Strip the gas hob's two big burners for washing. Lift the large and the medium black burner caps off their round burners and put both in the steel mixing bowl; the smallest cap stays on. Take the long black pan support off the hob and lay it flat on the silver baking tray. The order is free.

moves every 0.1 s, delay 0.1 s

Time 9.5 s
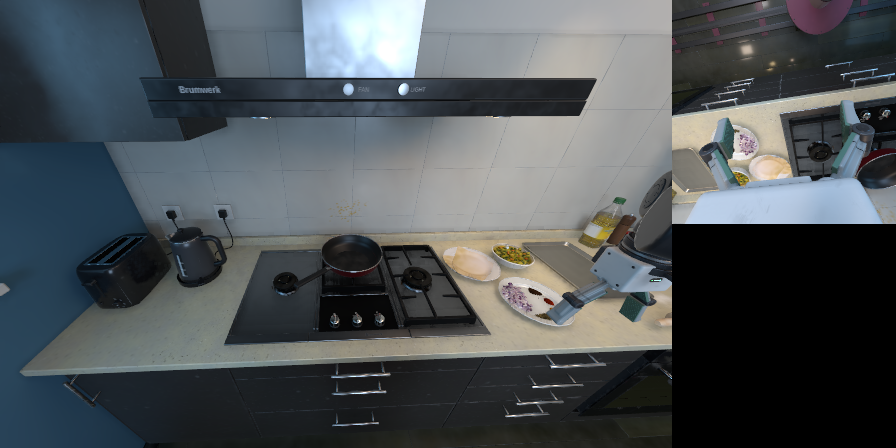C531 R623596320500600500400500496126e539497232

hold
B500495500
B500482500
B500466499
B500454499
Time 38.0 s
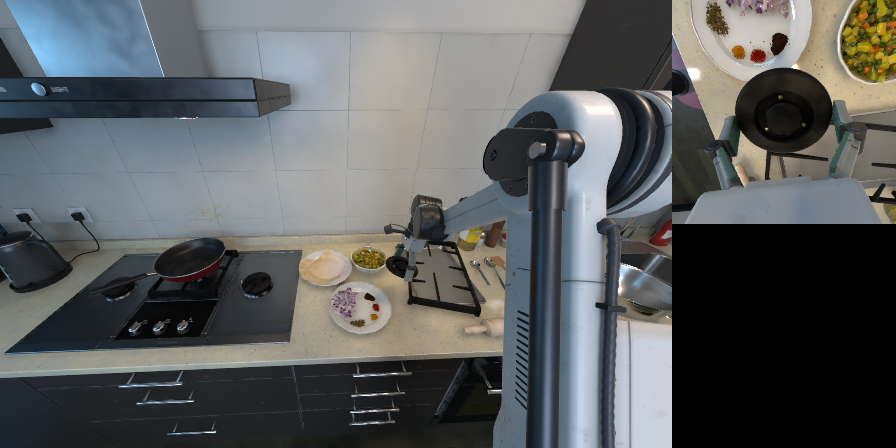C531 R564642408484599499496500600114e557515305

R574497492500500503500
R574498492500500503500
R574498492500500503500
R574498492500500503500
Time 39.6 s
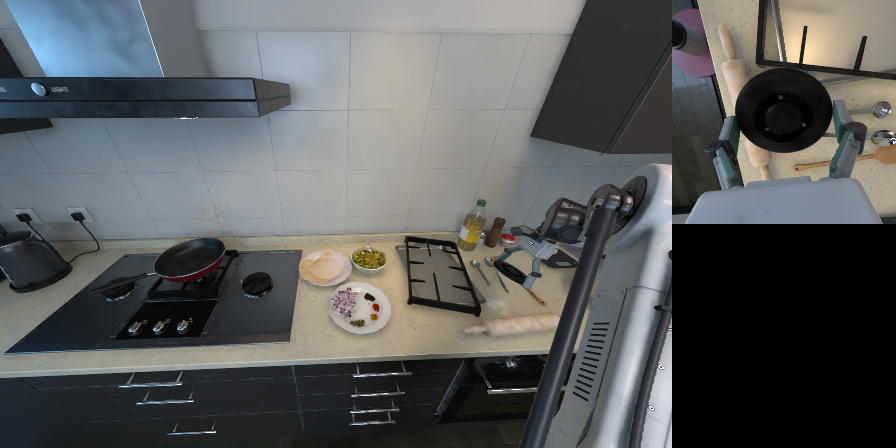C531 R658640398469595499495500600114e601533308

R567498493500500502500
R556499494500501502500
R544499495
R528499496500500501500
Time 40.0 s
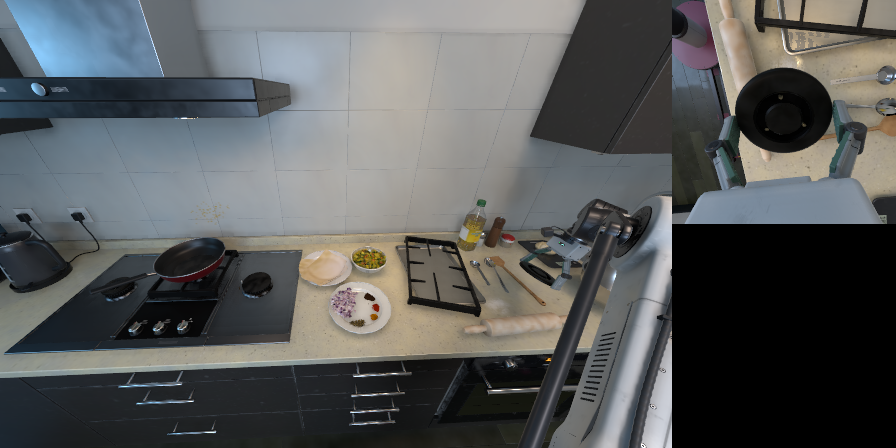C531 R678639396466594499496500600114e613544309

hold
hold
hold
hold
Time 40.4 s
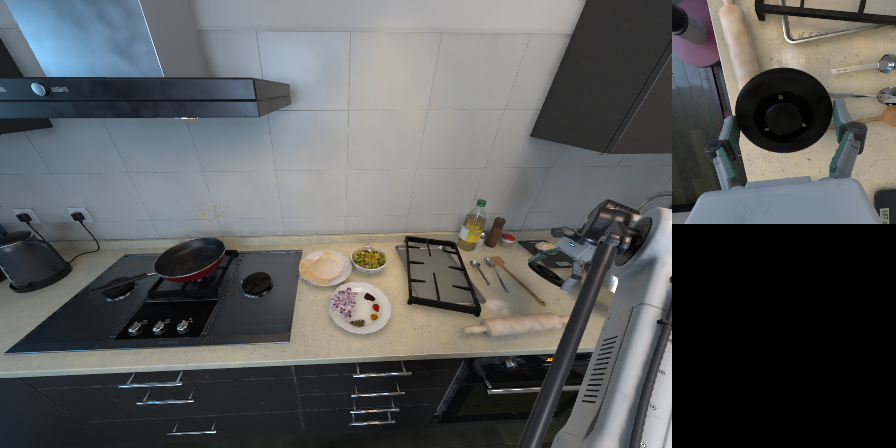C531 R683639395466594498496500600114e617549309

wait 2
B500497500
B500489500
B500479500
B500468500
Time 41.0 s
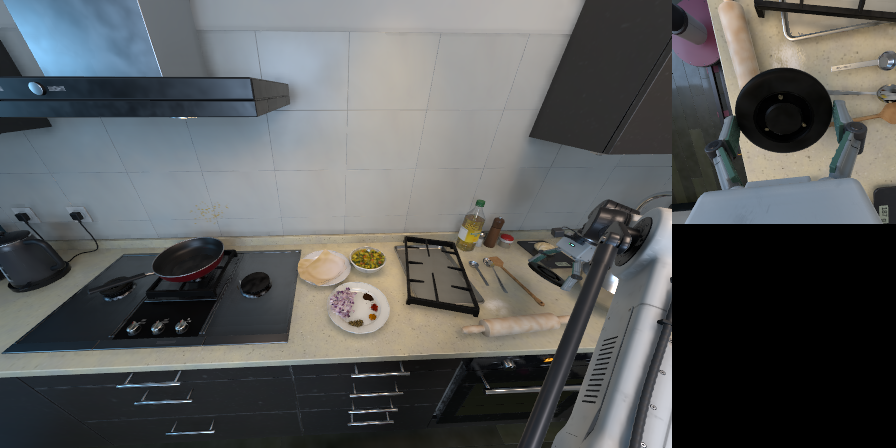C531 R684639395466594499496500600114e617549309

B500458500
B501450500
B501444500
B499439501
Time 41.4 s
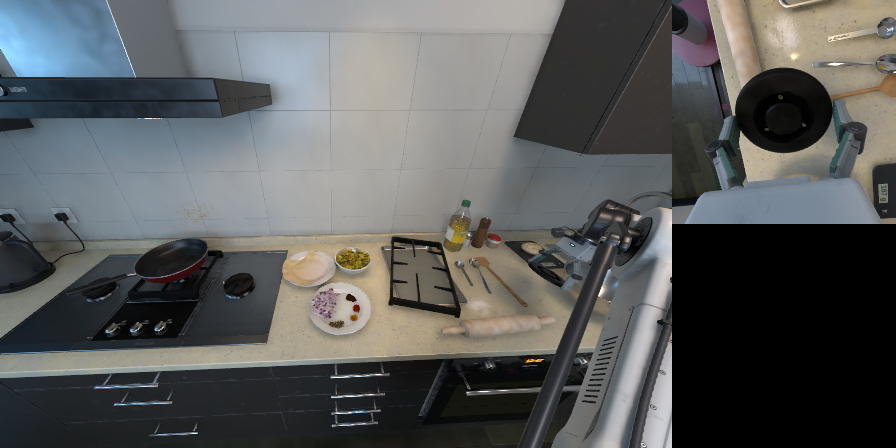C531 R683639395466594499496500600114e614549309

B499435501
B501433500
B501434500
B500437500
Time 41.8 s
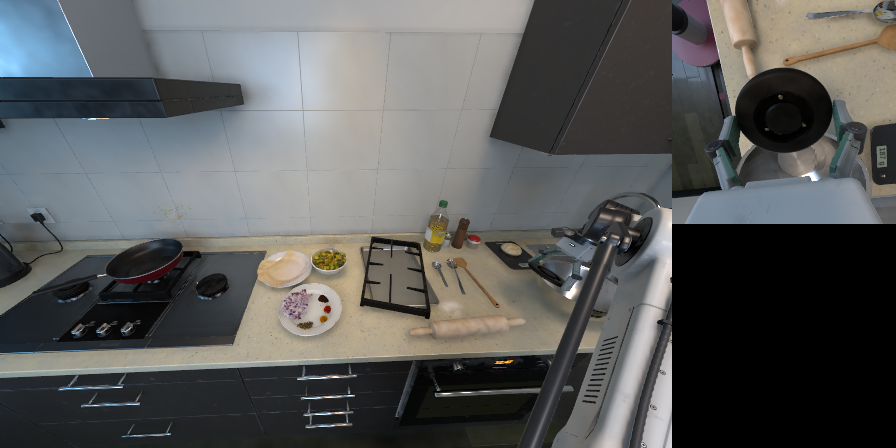C531 R683639395466594498496500600114e613549309

B500441500
B500447500
B500454500
B500463500
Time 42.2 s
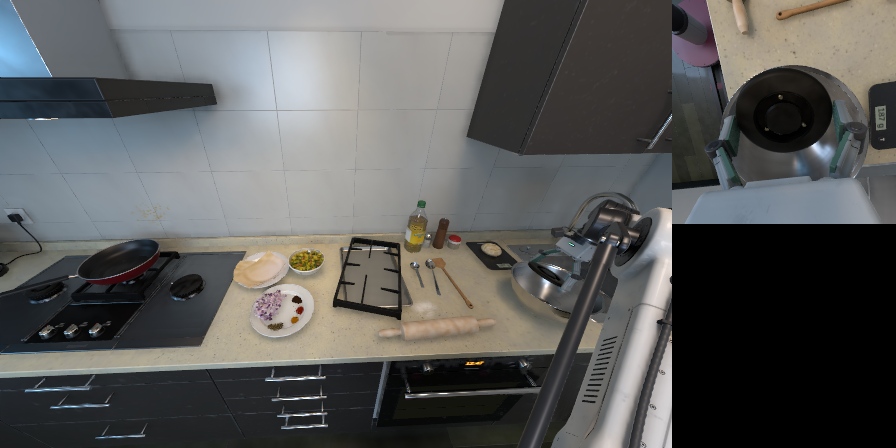C531 R683639395466594498496500600114e614549309

B500473500
B500484500
hold
hold
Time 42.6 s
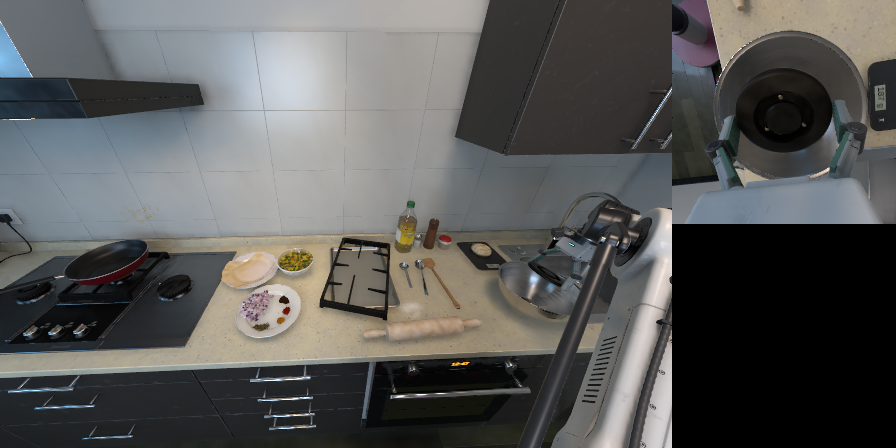C531 R683639395465594498496500600114e617549309

hold
hold
hold
hold
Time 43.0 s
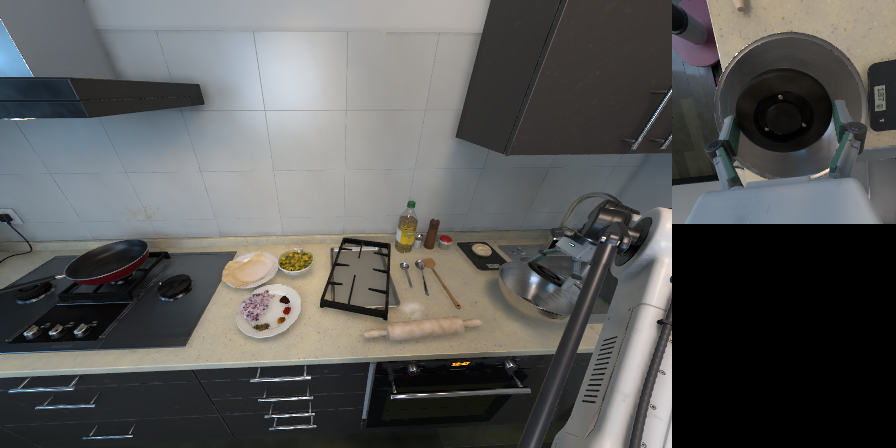C531 R683639395466594498496500600114e617549309

R500501500
R503508501
R505518501
R508531502
R509543502
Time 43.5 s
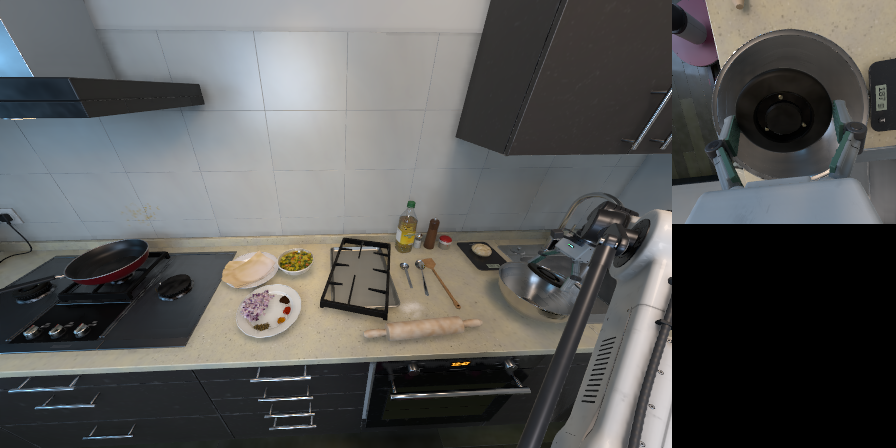C531 R684641396466594498496500600114e618551310

R508553502
R506558502
R503556501
R501550500
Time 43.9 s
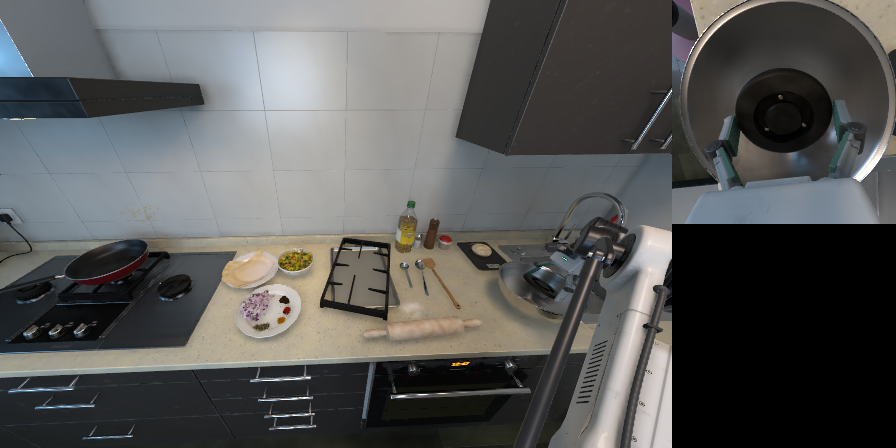C531 R686657396466594498496500600114e622559313

R501539500
R500529500
R500522500
R500517500
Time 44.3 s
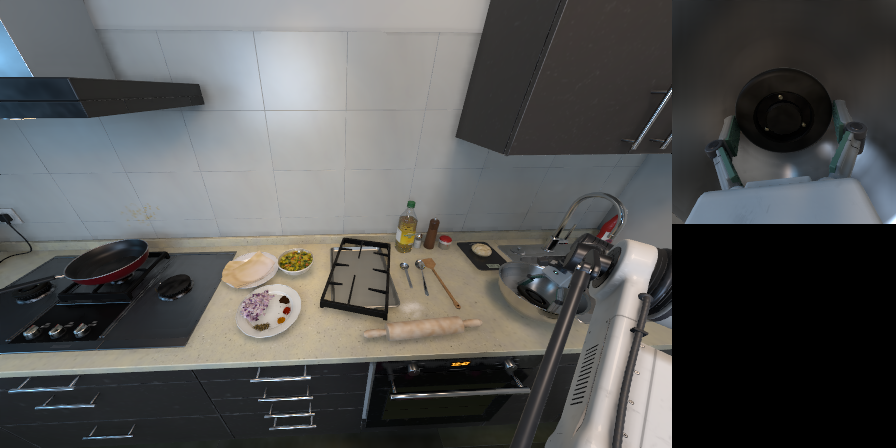C531 R687671396466594498496500600114e624567315

R500511500
hold
hold
hold
